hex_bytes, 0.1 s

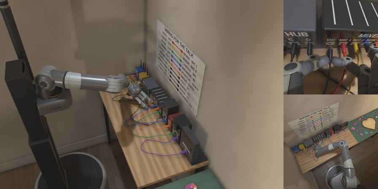R 21 1340 1570, 69 72 11, 25 -10 -96, 4, tips 0 -15 159, 30 93 177, 0 12 160, -30 93 176. Base. Camera 1382, -1 64 77, 100 1 0

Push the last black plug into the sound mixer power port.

8197FF8167FF8007F7FFF80080080080080B7F4800800800800800800800800800
